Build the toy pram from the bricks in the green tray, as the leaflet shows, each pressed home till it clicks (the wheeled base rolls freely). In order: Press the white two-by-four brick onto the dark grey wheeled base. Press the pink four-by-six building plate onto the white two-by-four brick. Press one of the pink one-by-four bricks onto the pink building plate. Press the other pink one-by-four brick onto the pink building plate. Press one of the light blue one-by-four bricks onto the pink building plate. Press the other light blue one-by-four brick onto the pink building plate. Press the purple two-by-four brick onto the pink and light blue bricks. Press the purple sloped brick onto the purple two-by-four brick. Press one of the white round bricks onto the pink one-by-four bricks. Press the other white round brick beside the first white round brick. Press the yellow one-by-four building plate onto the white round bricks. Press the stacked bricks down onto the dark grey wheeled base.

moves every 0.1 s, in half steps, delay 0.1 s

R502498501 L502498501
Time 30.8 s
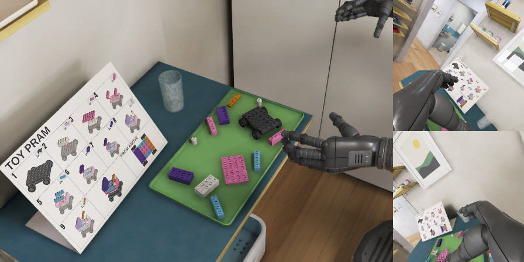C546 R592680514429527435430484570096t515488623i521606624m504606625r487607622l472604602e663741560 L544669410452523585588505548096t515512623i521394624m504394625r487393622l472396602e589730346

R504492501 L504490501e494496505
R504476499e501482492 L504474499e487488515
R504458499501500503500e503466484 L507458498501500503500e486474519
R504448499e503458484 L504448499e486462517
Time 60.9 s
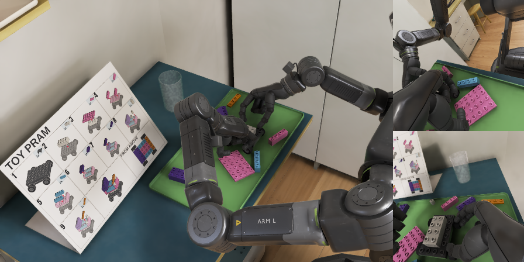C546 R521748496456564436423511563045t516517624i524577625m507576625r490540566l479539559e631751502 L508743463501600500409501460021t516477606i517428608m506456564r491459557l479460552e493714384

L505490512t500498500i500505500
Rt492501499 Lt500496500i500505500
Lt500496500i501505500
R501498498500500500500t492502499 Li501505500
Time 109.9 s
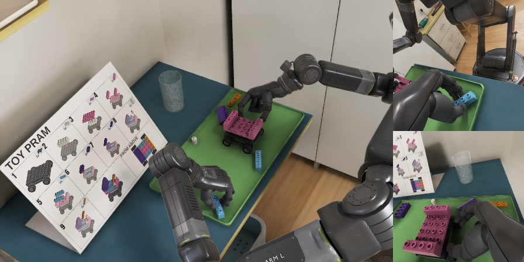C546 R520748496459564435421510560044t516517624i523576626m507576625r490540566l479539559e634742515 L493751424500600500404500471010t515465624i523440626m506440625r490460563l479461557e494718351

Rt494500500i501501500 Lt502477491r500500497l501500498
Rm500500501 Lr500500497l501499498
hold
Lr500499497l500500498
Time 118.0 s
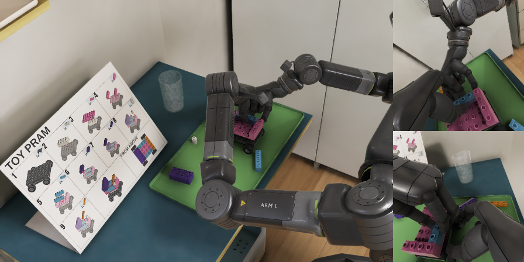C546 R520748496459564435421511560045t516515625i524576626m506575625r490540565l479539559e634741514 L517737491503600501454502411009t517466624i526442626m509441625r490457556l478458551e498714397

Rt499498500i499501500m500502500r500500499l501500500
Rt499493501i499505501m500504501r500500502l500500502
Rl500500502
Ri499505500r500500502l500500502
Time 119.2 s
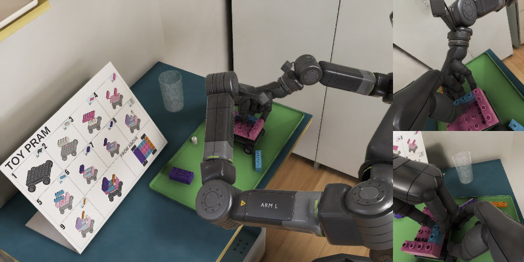C546 R520748496459564435420509560042t516519624i524575625m506576625r490540566l479539559e634742514 L517737490503600501454502411010t517466625i526442626m509441625r490457556l478458551e498714397

Lt500502500i500499500m501499500
Rt497494500 Lt500502500i500498500m500499499
Lt500503499i500497499m500497499
Lt500506499i500493499m500493499r500501502l500501501
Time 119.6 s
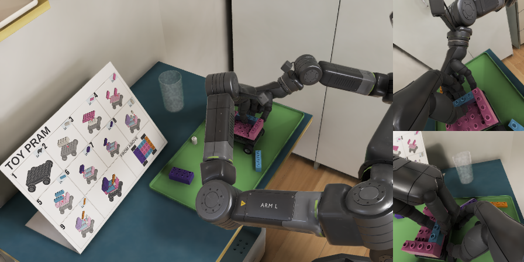C546 R520748496459564435420509560044t516517624i523576625m506576625r490540566l479539559e634742514 L517738490503600501454502411015t517468625i526439626m510439625r490457556l478458551e498714397

Rt496495500i500505500 Lt499504500i498494500m498493500r500502506l501502505
Li498497500m497497500r500501505l500502504
Lm497500500r500501503l501502506
Ri500500501 Lt499500500m499501501r500502504l500501504
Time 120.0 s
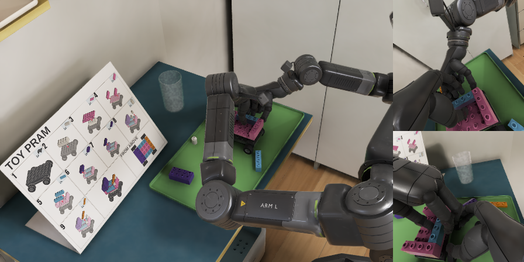C546 R520748496459564435421510560048t517515624i523580625m506576625r490540566l479539559e634742514 L517738490503600501454502411026t516473624i525433625m508432625r490459560l479460554e498714397

Rt494500500i500496500 Li499500500l501500504
Rt494502500 L501484498500502500500l500500502
Rt494503500 L501464496500506500500r500500502
Rt493505500i500497500 L502458488500516500500
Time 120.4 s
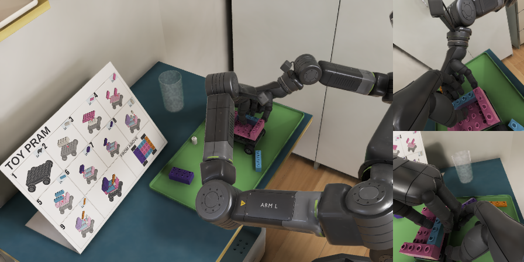C546 R520748497459564435421510560051t517512625i523578626m506576625r490540566l479539559e634741514 L517737490503600500453502412025t515473624i524433625m507433626r490461564l479461559e498713397

Rt493505499 L505464472500528500500r500499501
Rt493506499 L506478460500536500500r500499501
Rt493506499i500497499 L509488452501538503500
L510494449499538502500
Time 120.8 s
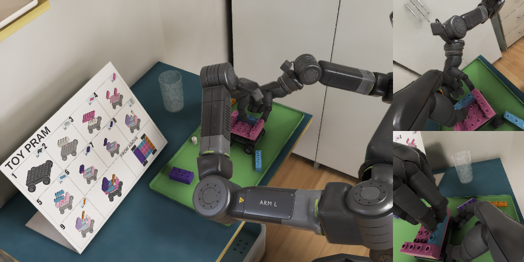C546 R520748496459564435421510560048t517514625i524578626m506576625r490540566l479539559e634741514 L518730486503600500438502421025t515473624i523433625m507433626r490460566l478461559e496710397

Rt492505499 L510500449500538500500
Ri500498500 L510504449500538500500
L512508449500538500500
L511512451498538499500
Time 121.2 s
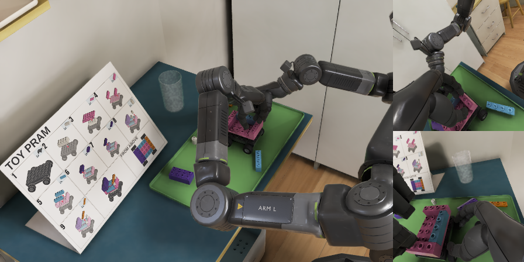C546 R520748496459564435421510560041t516519624i524576625m506576625r490540566l479539559e634742514 L520730475501600500419501442025t515473624i523433625m507433626r490460566l478461559e495711393

Rt492500499i499499500 L511518453498536499500
Rt492498499 L510524457499538502500
Rt491498500 L509530459499538502500
Rt491497500i499500500 L507532466500538500500
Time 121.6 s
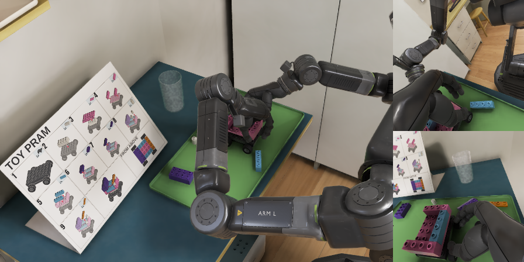C546 R520748496459564435421510560040t516521624i524575625m506576625r490540566l479539559e634742514 L522734465501600500406501467025t515473624i523433625m507433626r490460566l478461559e495714390

Rt491497500 L505534477500536500500
Rt491496499i500501500 L504534487500536500500
L502532494499534502500e500494513
Rt491495500 L501522498499524502500e497488510
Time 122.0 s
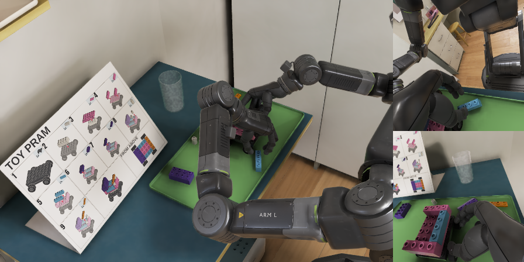C546 R520748496459564435421510560040t516520624i523574625m506576625r490540566l479539559e634742514 L523741460500600500400500494025t515473624i523433625m507433626r490460566l478461559e496716390

Ri500502501 L501508498500510500500e497492503
Rt491495500i500503501
Ri500501500
hold
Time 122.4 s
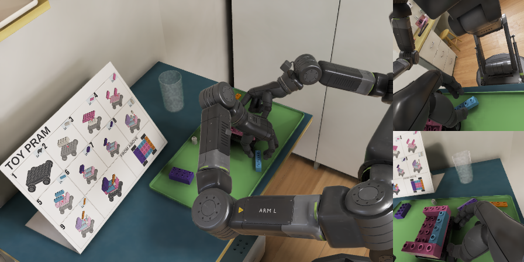C546 R520748496459564435421510560045t515517625i524576626m506576625r490540566l479539559e634742514 L523744460500600500400500505025t515473624i523433625m507433626r490460566l478461559e495715391

Rt491499499
hold
L500506500
Rt491501499 L501522503500504500500
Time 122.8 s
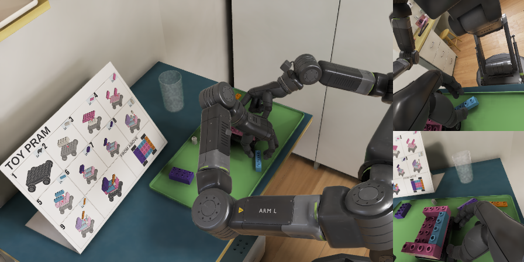C546 R520748496459564435421511560046t515515624i523576625m506576625r490540566l479539559e634742514 L523744460500600500400500504025t515473624i523433625m507433626r490460566l478461559e495715391

L501530503
Rt491502499 L501526503
Rt491502500 L500518500
L501512498
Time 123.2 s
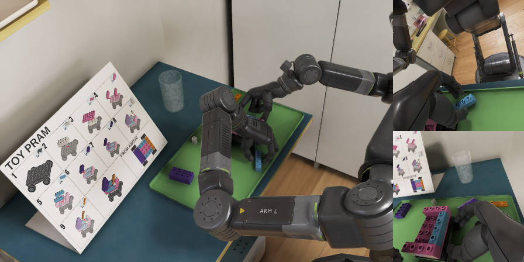C546 R520748496459564435421511560046t515515624i523576625m506576625r490540566l479539559e634742514 L523750460500600500400500506025t515473624i523433625m507433626r490460566l478461559e497717392

Rt491502500 L501506498
hold
hold
R503508499t490499499
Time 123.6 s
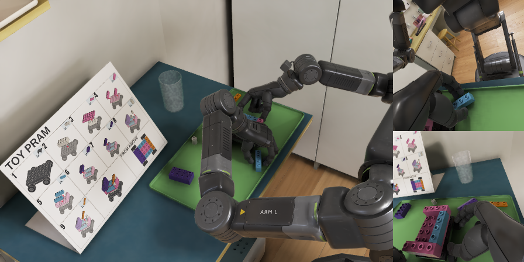C546 R520748496459564435421511560042t515519625i524576625m506576625r490540566l479539559e634742514 L523752460500600500400500506025t515473624i523433625m507433626r490460566l478461559e497718391

Rt490498499
Lt500499500m499502500
Lt500495500i500504500m499506500
Rt490497498
